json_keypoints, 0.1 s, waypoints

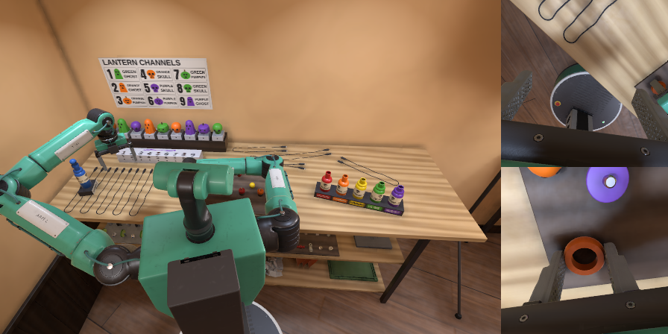R 530 34 30, -1 0 -100, -28 -96 1, 43. L 558 310 302, 0 -1 -100, 29 -96 0, 110. Base. Camera -415 -48 1010, 74 -15 -65, -22 -97 -2
{"right": {"points": [530.3, 34.0, 150.1, 538.2, 63.7, 29.9, 520.8, 3.4, 30.3]}, "left": {"points": [558.2, 310.9, 422.1, 577.2, 248.2, 302.4, 538.9, 372.4, 301.7]}, "base": [0.0, 0.0, 0.000]}

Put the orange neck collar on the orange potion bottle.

{"right": {"points": [520.7, -16.3, 192.8, 527.6, 9.0, 72.8, 513.0, -41.8, 72.8]}, "left": {"points": [558.0, 309.8, 422.5, 576.8, 247.2, 302.7, 538.9, 371.6, 302.3]}, "base": [0.0, 1.0, -0.001]}
